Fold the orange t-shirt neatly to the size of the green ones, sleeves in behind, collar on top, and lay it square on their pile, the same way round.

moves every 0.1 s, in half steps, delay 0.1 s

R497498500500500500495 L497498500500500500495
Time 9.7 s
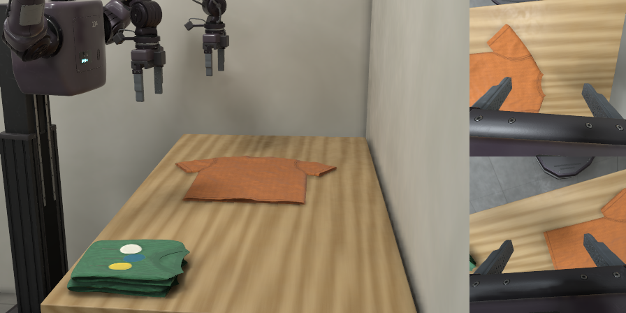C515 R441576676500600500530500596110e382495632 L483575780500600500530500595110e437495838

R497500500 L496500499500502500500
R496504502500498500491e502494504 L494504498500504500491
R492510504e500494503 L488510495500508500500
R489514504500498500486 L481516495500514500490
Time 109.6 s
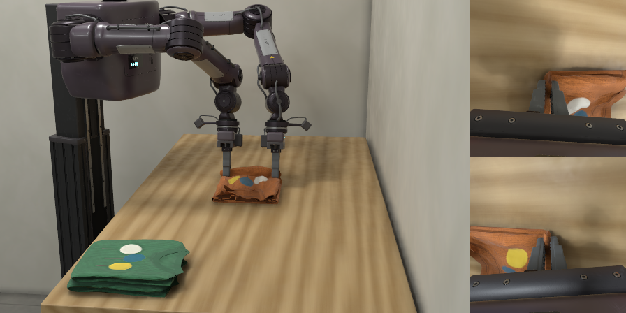C515 R492638701497597476509524597008e465533662 L528638696497597475487475404008e516531776

R497470495 L498470496
R495472493502502501500 L498470493503500500500
R496472492 L496470492
R496468489503500500500e495470488 L496468489503500500500
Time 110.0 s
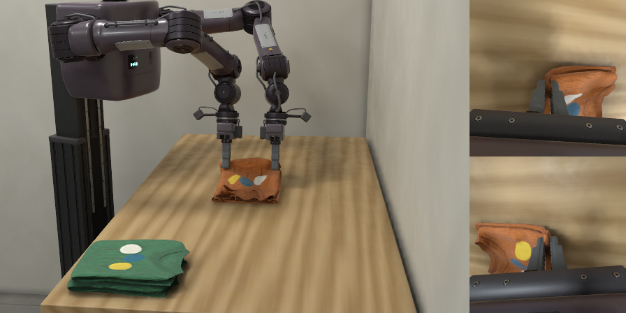C515 R492632700497597476510524597008e465529659 L527632695497597476487476404008e516528776

R495468488e492456488 L497468487503500500500
R495466488503500500500e490464484 L496466486504500498500e498476477
R495466488504500498500e491476477 L496466486504500498500
R496466483506500499500e489478470 L496466483506500499500
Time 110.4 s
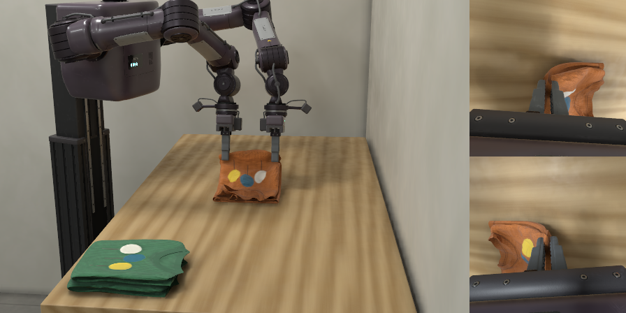C515 R492625698497598478509522597008e463521655 L527625692497598478487478403008e515523772

R494468482504500501500e486468476 L496466483506500499500
R494468482504500501500e484460482 L497466482
R494466482504500498500e484466479 L497466485504500498500
R494466482504500498500 L496466483506500499500
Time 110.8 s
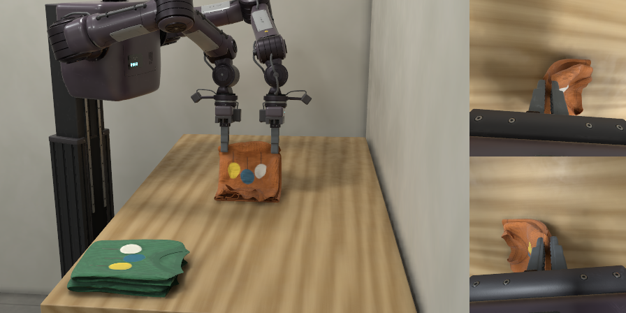C515 R491618694498598482509518598008e459514650 L527618688498598481487481403008e514519768

R494468479506500499500 L495468481506498499500
R495470478506498499500 L497470479506498499500
R495468478506496499500 L496468476507498498500
R494468476506496499500 L496466476507496498500
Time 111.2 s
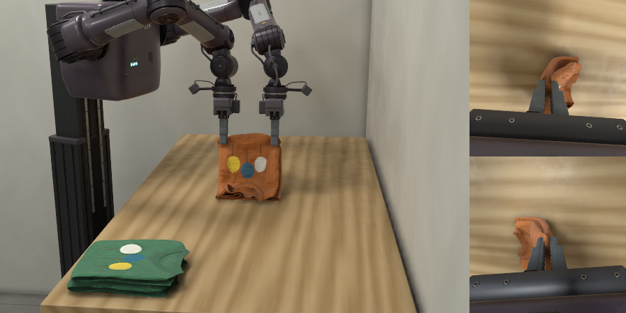C515 R491611690499599486508514599008e455510642 L527611684498599486488486402008e513516762

R493468474506496499500 L498468477507494498500
R495468475506494499500 L498468480506494499500
R495470475506494499500 L498470483506494499500
R496472476504494501500 L499472489506494499500
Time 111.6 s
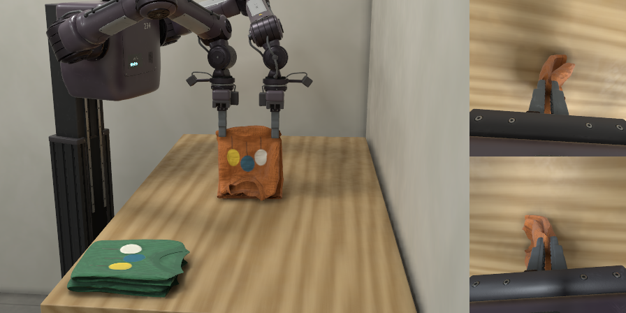C515 R490604684500600491504509599008e449506634 L526604679499600490492490401008e511512755

R496474476504494501500e477484481 L498474493506494499500
R498476477504492501500 L498474499503492500500
R500476479503488500500 L500474503503488500500
R501476480503486500500 L502474504503486500500e492486488
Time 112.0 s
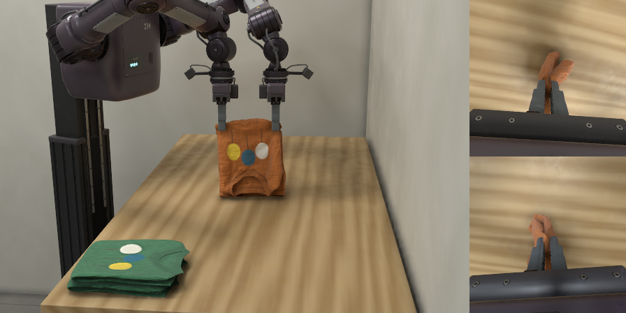C515 R490598679500600494499506600008e444503630 L526598678500600493498493400008e509510753

R502474478504484501500 L502476504503484500500e489482488
R504476477503480503500 L501476506504480501500e487480487
R505476475502478501500 L501476508504478501500e489484488
R506476477503476500500 L502476507503476500500e489482491
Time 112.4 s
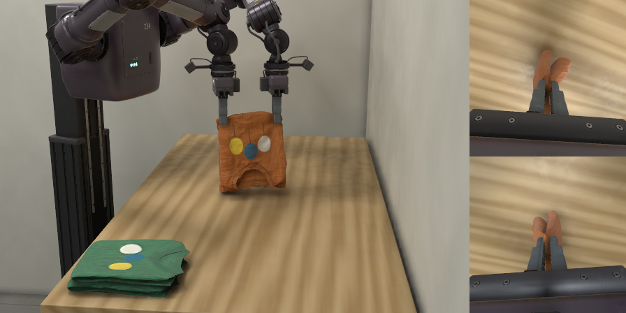C515 R491593674500600496485504599008e440500627 L527593679500600496512496401008e507506752

R508478478503476500500 L501478508503474500500e488482490
R507480480503474500500 L501480508503474500500e492488491
R507480480503474500500 L501480508503474500500e494492492
R509482479502476501500 L501482508503476500500e492490491
